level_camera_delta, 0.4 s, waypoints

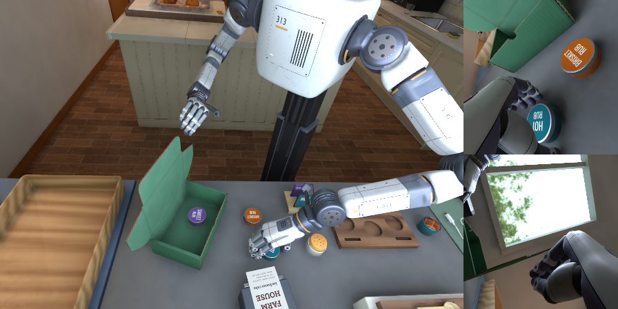R -98 509 608, -38 37 -85, 51 -68 -53, 0, tips 14 39 123, 22 48 125, 4 50 125, -12 51 122, -28 53 109. L 168 679 302, -4 98 -21, 100 4 -1, 77, tips 15 -1 124, 21 -93 125, 4 -93 126, -12 -93 121, -28 -92 108. Base. Camera 696, 6 70 71, 100 -8 0

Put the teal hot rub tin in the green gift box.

R500500500500500500501t501504499i500502500m500500500r500500500l500500500 L500499500500500500472t500485500i500515500m500514499r500514500l500509501 B500500500
